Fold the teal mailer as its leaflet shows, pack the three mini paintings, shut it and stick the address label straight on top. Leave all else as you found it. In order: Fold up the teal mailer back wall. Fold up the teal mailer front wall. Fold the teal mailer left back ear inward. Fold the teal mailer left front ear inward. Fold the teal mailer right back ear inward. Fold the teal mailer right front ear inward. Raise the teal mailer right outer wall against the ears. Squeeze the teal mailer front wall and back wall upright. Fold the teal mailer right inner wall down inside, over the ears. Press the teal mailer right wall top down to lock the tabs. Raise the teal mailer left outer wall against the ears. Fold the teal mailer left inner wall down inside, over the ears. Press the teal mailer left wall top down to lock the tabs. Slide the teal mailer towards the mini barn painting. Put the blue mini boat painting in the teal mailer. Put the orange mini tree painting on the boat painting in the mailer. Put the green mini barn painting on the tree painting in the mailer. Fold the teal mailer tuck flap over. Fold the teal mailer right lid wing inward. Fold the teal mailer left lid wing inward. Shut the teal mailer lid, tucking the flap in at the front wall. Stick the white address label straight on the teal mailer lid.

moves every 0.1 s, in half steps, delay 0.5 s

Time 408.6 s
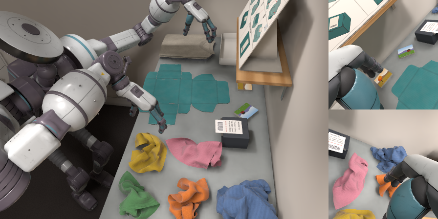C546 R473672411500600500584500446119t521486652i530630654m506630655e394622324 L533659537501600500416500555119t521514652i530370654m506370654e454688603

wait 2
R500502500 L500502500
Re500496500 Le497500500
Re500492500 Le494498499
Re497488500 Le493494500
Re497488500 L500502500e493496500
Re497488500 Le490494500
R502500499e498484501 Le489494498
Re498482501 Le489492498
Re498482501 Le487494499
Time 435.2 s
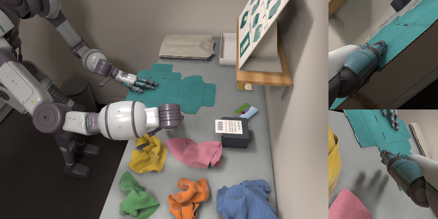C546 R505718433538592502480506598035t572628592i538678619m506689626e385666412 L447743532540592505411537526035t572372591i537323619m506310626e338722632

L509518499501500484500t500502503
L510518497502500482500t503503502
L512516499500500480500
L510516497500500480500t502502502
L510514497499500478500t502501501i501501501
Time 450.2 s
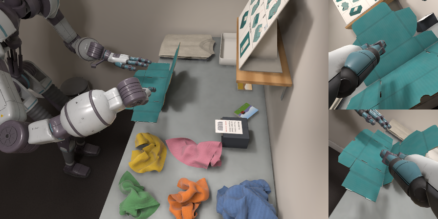C546 R465695442500600499523500597035t573628592i537677620m506689626e358667392 L441718543549587490415550518035t572372591i537323619m506310626e327717643

Lt431572515i498514506m500528507
Lt456535500i499507503m500513502
Lt485514497
Lt494505498
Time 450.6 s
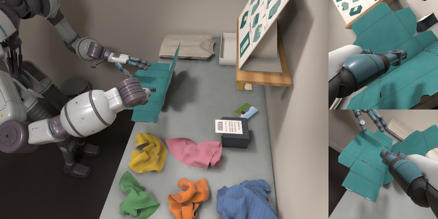C546 R465695442500600499523500597035t573628592i537677620m506689626e358667392 L441718543549587491415550518062t598423626i533349643m506332643e327717643

Rt512491506i499495507m500497503
Rt527463523i497484516m500485513 Lt498500500
Rt518426546i494466528m499467523
Rt479398555i494465524m499454522
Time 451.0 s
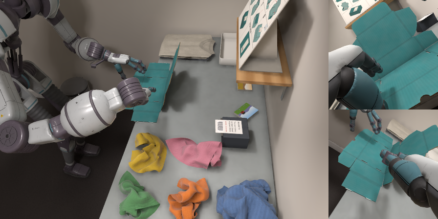C546 R465695442500600499523500597035t573628592i537677620m506689626e358667392 L441718543549587490415550518119t525510653i530372654m506369654e327717643

Rt432395539m500461514
Rt436428517i498483508m500474506
Rt460462500
Rt487485496m500495501
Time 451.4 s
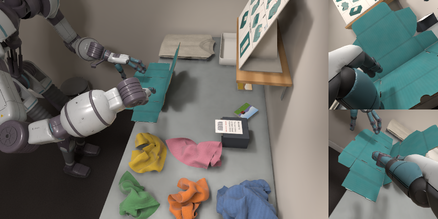C546 R465695442500600499523500597045t591608605i535667631m506680635e358667392 L441718543549587490415550518119t522513652i530370654m506370654e327717643

R500500503t490500499i500493502m500496500 Lt500498501i500502501m500502500
R499504513t492507500i500491501m500494500 Lt500495501i500505501m500505500
R500508527t495511501i500489501m500491500 L498502501t500492501i500508501m500509500
R501512549500498497500t498511501i500490500m500490501 L498506501499498498500t500490501i500509500m500510500
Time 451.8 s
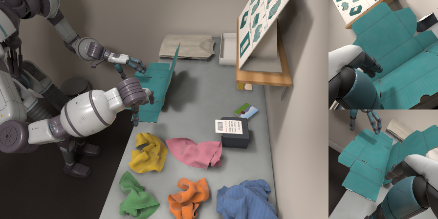C546 R465695441500600499523500597118t535495655i530634652m506633654e358667392 L441718543549587490415550518119t522514652i530370654m506370654e327717643

R500516569499498496500i500490500m500489501 L497508502t500490500i500510500m500511500
R501520583499498496500t500505500i500490500m500489500 L496508501t500489500i500510500m500511500
R500522586499496496500i500490500m500489500 L496506501500500497500t499489500i500510500m500511500
R500522589499496496500t500500498i500496500m500490500 L497508500t499489500i500511500m500511500
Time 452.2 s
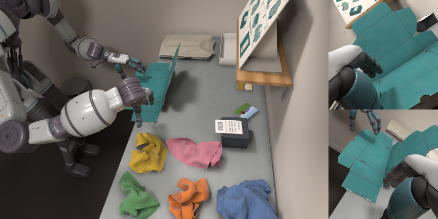C546 R465695443500600500523500597112t522492653i530622655m506627654e358667392 L441718543549587490415550518116t522510653i530375655m506373654e327717643

R501522588499496496500t500504500i500496500m500495500 L498508501500498497500t500489500i500511500m500511500
R502522585499498496500t500504500m500496500 L497508502499498498500t500497500i500501500m500501500
R504524581499498496500t500504500 L496508501499498498500t501487499i500508499m500504499
R506524577t500503500 L496508501t500501500i500502500m500502500
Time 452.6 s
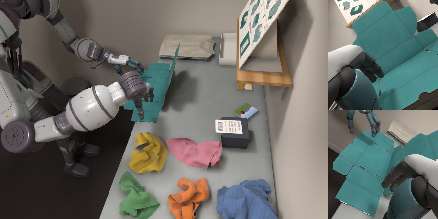C546 R465699457503600499522500598088t521503655i530610655m506613655e360671395 L440719543550586491415551517089t522497653i529388655m506387654e325717643

R509524570t500504500e521516529 L496508501499500496500t500498500i500504500m500505500
R512524565502500499500t500504500 L497508502t500491499i500507500m500504500
R514524561t500501500i500499500m500499500 L496508501t500499500i501500500m500501500
R513524562t500508500i500494500m500497499 L497506500499498498500
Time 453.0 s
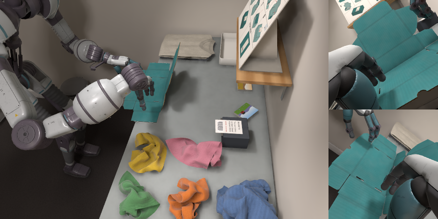C546 R466703474506600498520501598079t521506654i530604655m506605655e364676402 L440721543551585491416552516070t521487653i529397655m506396654e323718642

R514524561t500501500i500500499m500500499 L496508501i500496500
R513526562i500502500m500501500 L496508501500498497500e490498500
R513526559 L497508502
R512530551 L497508500500498497500
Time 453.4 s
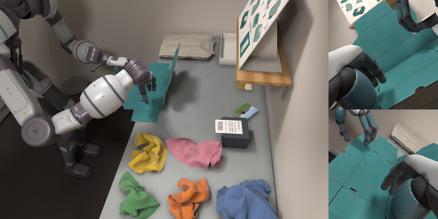C546 R467708488506600498519500598074t521510654i530604655m506604655e368680408 L439722543553584491417554515056t522479653i529404655m506401654e320718642

R510538537 L497508502498498497500
R508544521 L496508501
R506546508 L496508501
R504538502 L497506500500500497500
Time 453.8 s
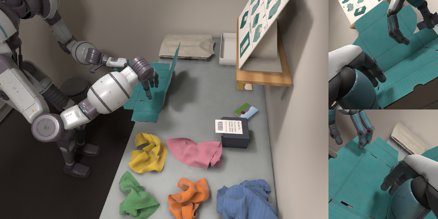C546 R470713500506600498519500598071t521512654i530604655m506604654e373683416 L438724543554584491418555514062t521483653i530401655m506400654e318718642

R503526500
R501514502
hold
hold
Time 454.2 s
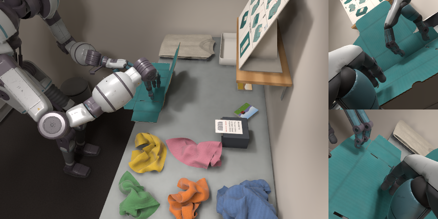C546 R472720507506600498519500598073t521512654i530605655m506604655e375686422 L438725544556583491418556513062t521483653i530401655m506400654e315717641

hold
hold
hold
hold
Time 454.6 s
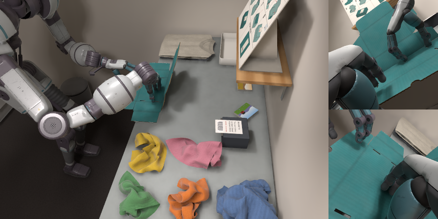C546 R472725507507600499519500598072t521512654i530604655m506604655e374688423 L437726544557582491419557513062t521483653i530401655m506400654e314717641

L502498499
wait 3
R500506500
R500512500
R500518500
R502522499i500501500
